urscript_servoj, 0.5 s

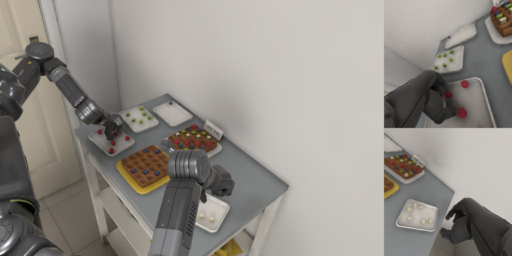R joints 110 66 -83 111 -98 77 -144, 492 -281 173, 0 0 -100, 98 18 0, 12, tips 15 27 125, 15 66 126, 6 44 74, -10 40 66, -22 39 60. L joints 112 54 -116 134 54 -93 120, 415 254 9, 3 3 -100, -79 -61 -4, 12, tips 17 -28 106, 18 -65 108, 6 -44 74, -10 -40 66, -21 -39 59. Torso joints 236. Base. Camera 145 -672 827, 44 63 -63, 85 -53 6
servoj([1.9273, 1.1489, -1.4407, 1.9344, -1.7084, 1.3498, -2.5069]) # right
rq_move(222) # right
set_thumb([0.015, 0.027, 0.125]) # right
set_index([0.015, 0.066, 0.126]) # right
set_middle([0.006, 0.044, 0.074]) # right
set_ring([-0.010, 0.040, 0.066]) # right
set_little([-0.022, 0.039, 0.060]) # right
servoj([1.9559, 0.9412, -2.0280, 2.3430, 0.9373, -1.6310, 2.0962]) # left
rq_move(224) # left
set_thumb([0.017, -0.028, 0.106]) # left
set_index([0.018, -0.065, 0.108]) # left
set_middle([0.006, -0.044, 0.074]) # left
set_ring([-0.010, -0.040, 0.066]) # left
set_little([-0.021, -0.039, 0.059]) # left
set_torso([0.236])
set_base([0.000, 0.000, 0.0000])

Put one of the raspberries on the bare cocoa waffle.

set_thumb([0.015, 0.028, 0.124]) # right
set_little([-0.021, 0.039, 0.060]) # right
servoj([1.9485, 0.9412, -2.0311, 2.3425, 0.9283, -1.6281, 2.1000]) # left
rq_move(244) # left
set_thumb([0.017, -0.033, 0.106]) # left
set_index([0.018, -0.060, 0.108]) # left
